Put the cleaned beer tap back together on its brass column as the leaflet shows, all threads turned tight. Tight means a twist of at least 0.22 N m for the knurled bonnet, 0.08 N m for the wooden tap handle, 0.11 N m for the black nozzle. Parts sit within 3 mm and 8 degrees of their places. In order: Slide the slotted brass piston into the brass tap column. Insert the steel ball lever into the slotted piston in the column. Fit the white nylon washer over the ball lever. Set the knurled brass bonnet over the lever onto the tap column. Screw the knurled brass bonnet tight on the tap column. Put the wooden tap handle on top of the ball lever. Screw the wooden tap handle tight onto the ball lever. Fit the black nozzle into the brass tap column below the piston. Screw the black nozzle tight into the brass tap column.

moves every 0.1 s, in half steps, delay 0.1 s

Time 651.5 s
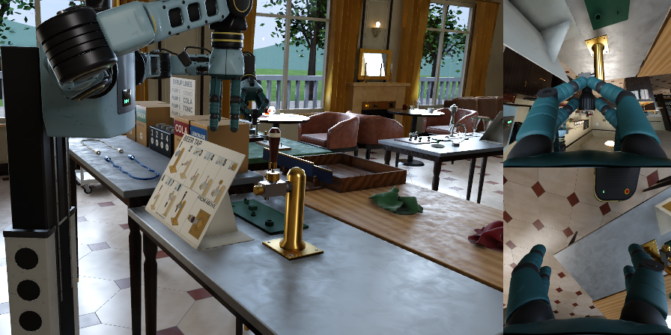C513 R485536486500600500499500600112t519434631i519566631m481566631r481434631e431505436 L501553654514571431598500520000t519506630i519493630m481482631r481518631e417517687

B483438494
B482434494
B482432494
B481430494
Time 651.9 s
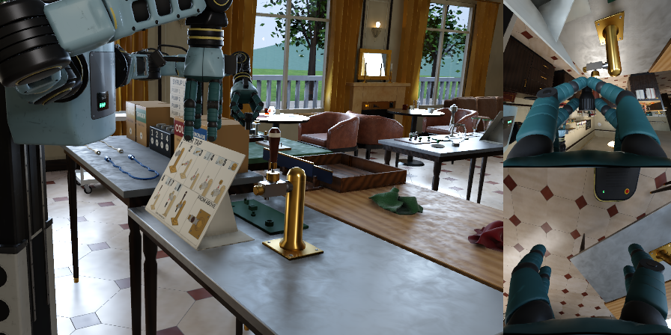C513 R477536457500600500500500600112t519434631i519566631m481566631r481434631e422505409 L496553625513571431598500519000t519506630i519493630m481482631r481518631e412517659

B481429493
B481429493
B481431494
B482434494
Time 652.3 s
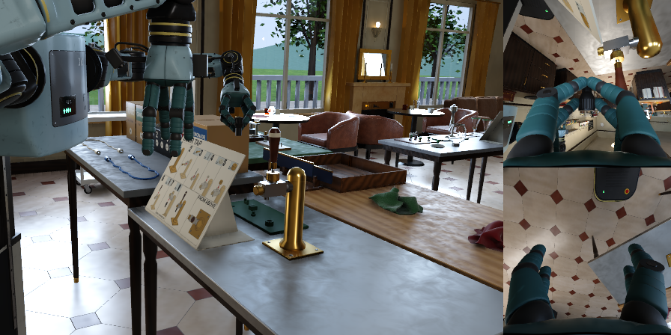C513 R467536425500600500502500600112t519434631i519566631m481566631r481434631e412505378 L489553592512571431599500517000t519506630i519493630m481482631r481518631e406517629

B483437494
B484441494
B485446495
B487452496
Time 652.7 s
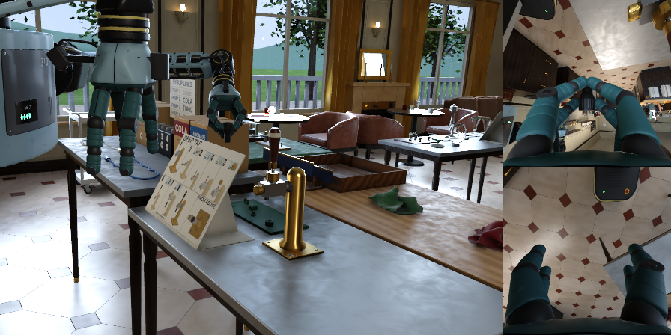C513 R459536399500600500504500600112t519434631i519566631m481566631r481434631e402505353 L483552565511571431599500515000t519506630i519493630m481482631r481518631e401517604

B489458497
B491465497
Li500503498 B493473497
B495481498
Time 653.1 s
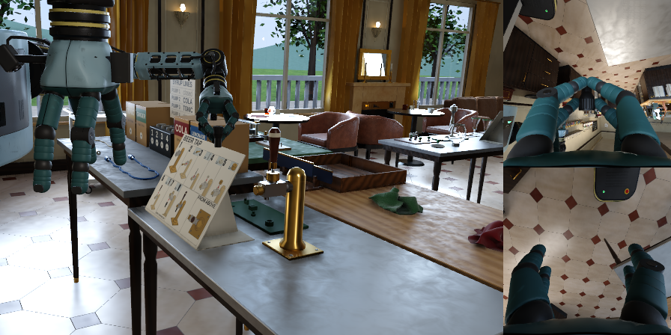C513 R453537382500600500505500600112t519434631i519566631m481566631r481434631e397504337 L479552549510572431599500514000t519506630i519493630m481482631r481518631e397517588

B497490499
Li500503499
hold
hold
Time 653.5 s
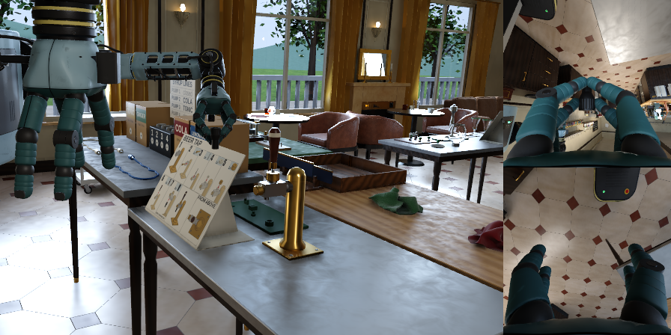C513 R452536381500600500505500600112t519434631i519566631m481566631r481434631e396504335 L479553547510571431599500514000t519506630i519493630m481482631r481518631e397517586

hold
hold
hold
hold
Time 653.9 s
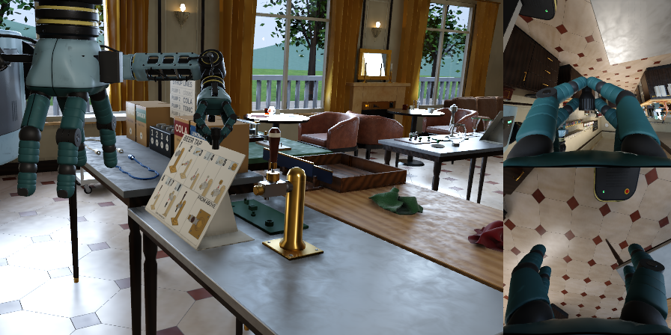C513 R452536380500600500505500600112t519434631i519566631m481566631r481434631e395505335 L479553547510571431599500514000t519506630i519493630m481482631r481518631e397517586

hold
hold
hold
hold
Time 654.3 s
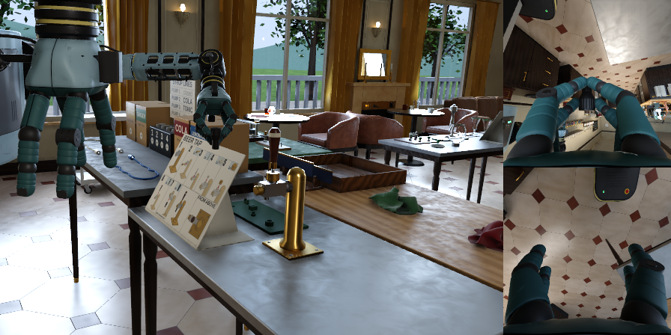C513 R452536381500600500505500600112t519434631i519566631m481566631r481434631e395505335 L479553547510571431599500514000t519506630i519493630m481482631r481518631e397517586

hold
hold
hold
hold
Li500504499
hold
hold
hold
hold
hold
hold
hold
hold
hold
hold
hold
hold
hold
hold
hold
hold
hold
hold
hold
hold
Li500503498
hold
hold
Li500503499
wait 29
Li500504498
L491510506500494500500
L480534520500478500500
L466562536500462500500i500504499
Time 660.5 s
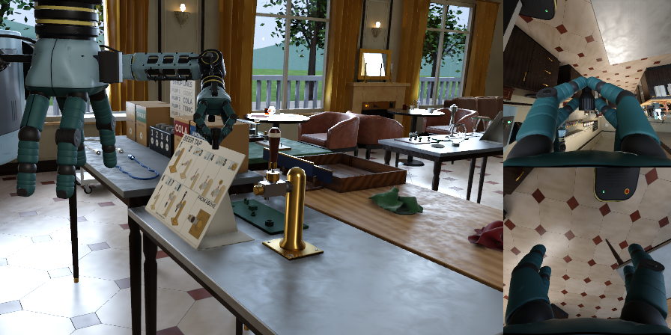C513 R452536381500600500505500600112t519434631i519566631m481566631r481434631e395505335 L479554548511571431599500516000t519506630i519493630m481482631r481518631e394516586

L453586550500448500500
L445602556500442500500
L441612557500442500500
L437616552500444500500
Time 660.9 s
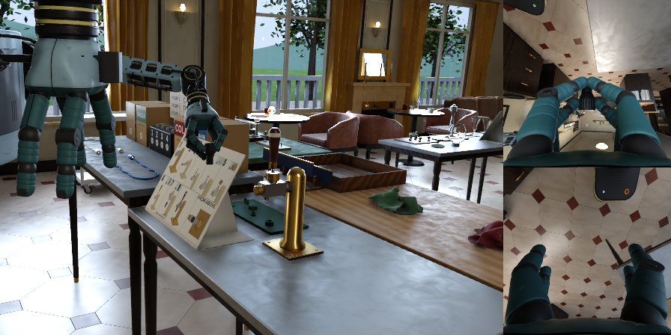C513 R452536381500600500505500600112t519434631i519566631m481566631r481434631e395505335 L472568555530571436590500543000t519507630i519494630m481482631r481518631e379512587

L438618548500446500500
L439620541502444499500e448492491
L442622532502444499500e463502493
L454620523502440501500e481512497
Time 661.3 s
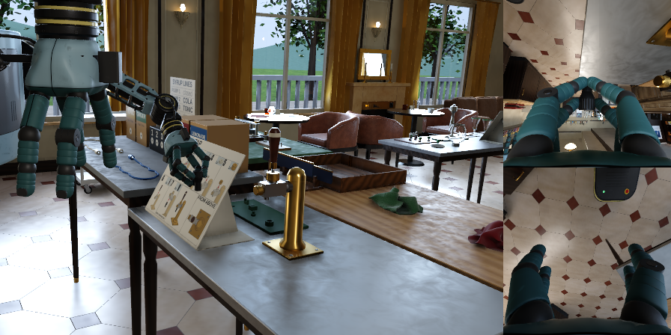C513 R452536381500600500505500600112t519434631i519566631m481566631r481434631e396505335 L463588563548571448573500569000t519507630i519494631m481482631r481518631e370510585

L476610513503436503500
L505590505503432503500i500503498
L535566499503430503500
L563542495502428501500
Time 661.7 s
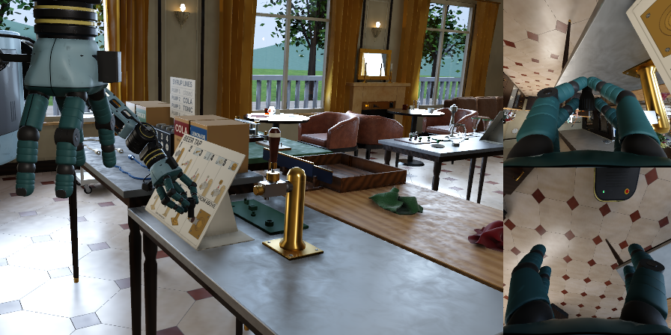C513 R452536381500600500505500600112t519434631i519566631m481566631r481434631e396505335 L461605566562572469544500590000t519507630i519494630m481482631r481518631e373512586

L585524492502428499500
L595514493500430500500i500503499
L601506500499434502500
L599498506499440502500
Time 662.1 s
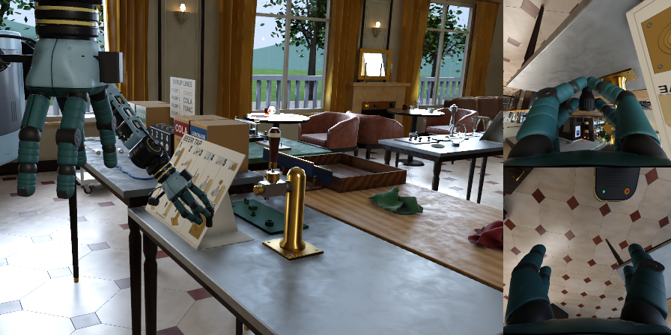C513 R453536381500600500505500600112t519434631i519566631m481566631r481434631e396505335 L475610567569572497505500600000t519507630i519493630m481482631r481518631e388516587

L594492510499450502500
L587490516501460502500
L584488521500468500500e550550485
L577488523499476498500
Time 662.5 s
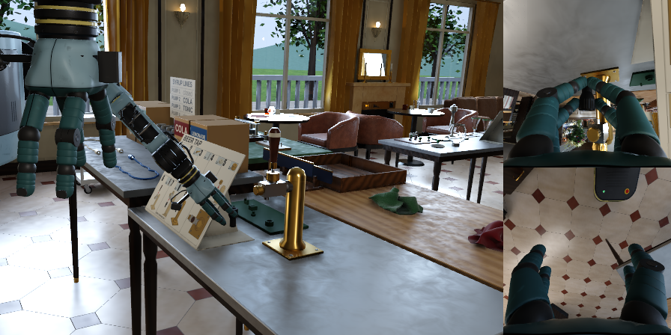C513 R452536381500600500505500600112t519434631i519566631m481566631r481434631e395505335 L490609570566574516477499597000t519506630i519493630m481482631r481518631e396526585

L564488522499484498500
L546490519499490498500
L528492513
L514494507
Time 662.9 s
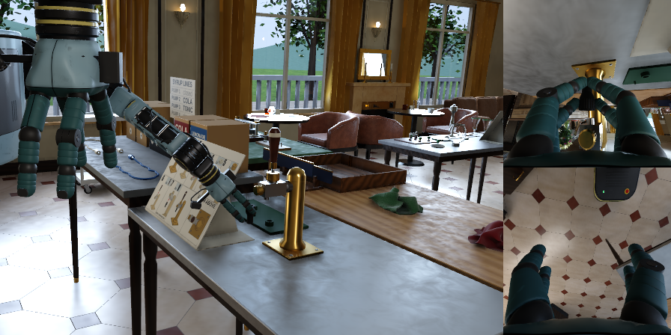C513 R452536381500600500505500600112t519434631i519566631m481566631r481434631e395505335 L499609574564574521468500595000t519506630i519493630m481482631r481518631e401530583

hold
L502496499
hold
hold
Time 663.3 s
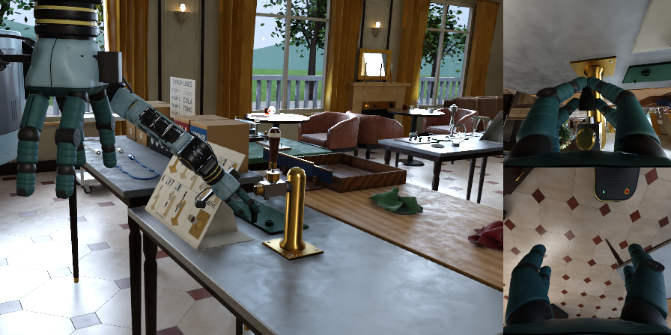C513 R452536381500600500505500600112t519434631i519566631m481566631r481434631e395505335 L501608575564573522468500595000t519506630i519493630m481482631r481518631e401530583

hold
L515496508501500498500
L529494517503500497500
L539490523505500497500
L539490523505500497500
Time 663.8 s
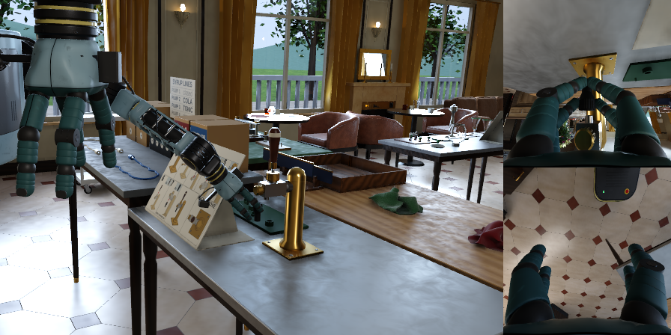C513 R452536381500600500505500600112t519434631i519566631m481566631r481434631e395504335 L505608577565572523468499595000t519506630i519493630m481482631r481518631e403531582

L525486516i500504498
L513482509
L503480503501500498500t500497499
L498482501i500504499
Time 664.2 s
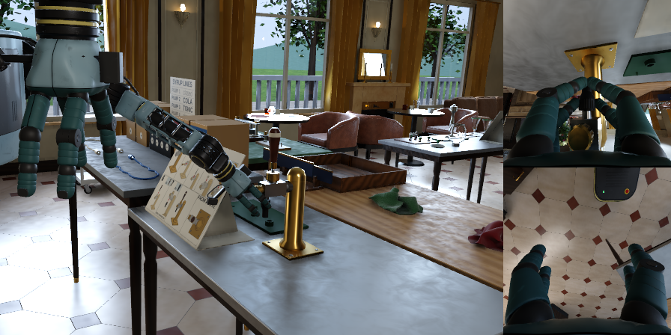C513 R452536381500600500505500600112t519434631i519566631m481566631r481434631e395505335 L508605579566571524468498595000t519506630i519494630m481482631r481518631e405532582

L498486499
Lt500498499
hold
hold
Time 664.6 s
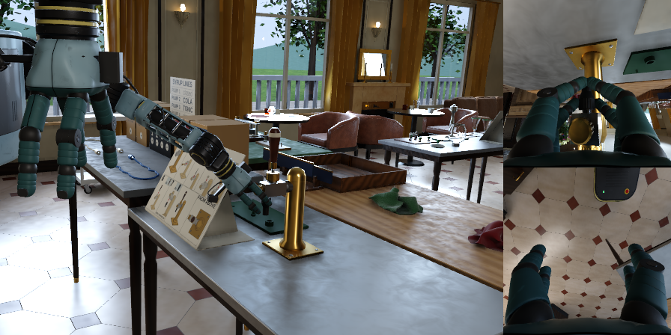C513 R452536381500600500505500600112t519434631i519566631m481566631r481434631e395505335 L508604579566571524468498595000t519506630i519494630m481482631r481517631e404531582

hold
hold
hold
hold
Li500503499
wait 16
L497496497500484500500
L498496494500468500500
L502496491500454500500
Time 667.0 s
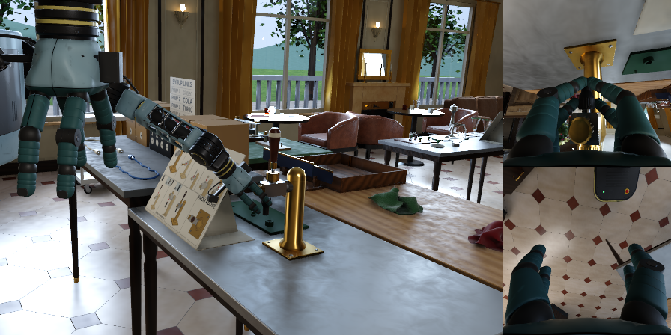C513 R452536381500600500505500600112t519434631i519566631m481566631r481434631e395505335 L508604579564571528462498592000t519506630i519493631m481481632r481517631e406532581

L502498491499452498500
L502498493499460498500
L501498496501472498500t500498500
Lt500503500i500498499m500505498r500497499
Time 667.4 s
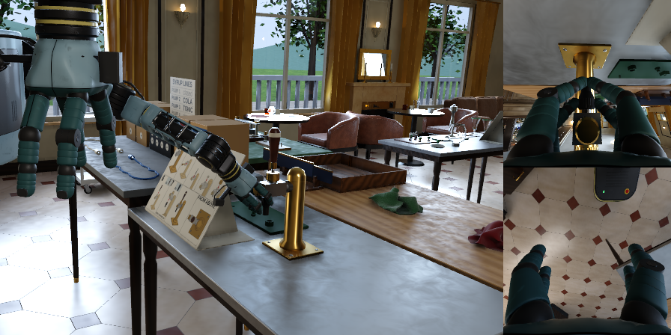C513 R452536381500600500505500600112t519434631i519566631m481566631r481434631e395505335 L509604578556571542441498581000t519507630i519493631m481481632r481517631e410537578

L498498499t500512501i500489500m500499499r500503500
L498498499500498500500t500517501i500483501m500495500r500507500
Lt500515501i500484501m500495500r500507500
L498498499t500508500m500496500
